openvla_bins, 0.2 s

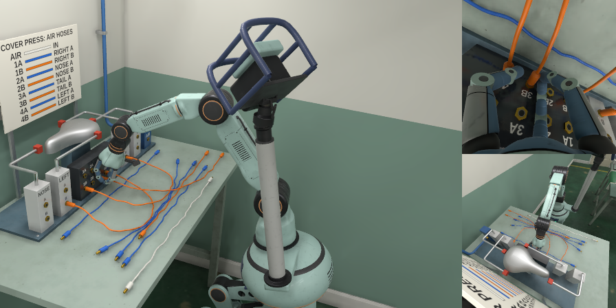R -484 94 1651, -44 74 50, -34 38 -86, 21, tips 0 -36 145, 9 4 147, -3 8 145. Base. Camera 919, 10 -89 -44

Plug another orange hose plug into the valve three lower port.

128 128 128 128 128 128 39 128 129 128 128 128 128 124 123 129 128 128 128
